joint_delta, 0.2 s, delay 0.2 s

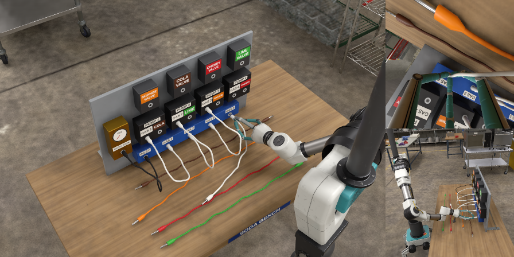R joints 7 54 -53 90 -52 -45 30, 603 -396 68, 92 -21 -34, 23 97 0, 5, tips 0 -9 200, 8 5 200, -8 5 200. Torso joints 469. Base. Camera -214 737 1492, 47 -50 -73, -73 -68 -1

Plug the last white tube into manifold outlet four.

R503498500495500504500495t500509497i488492496m509494496 B500500500
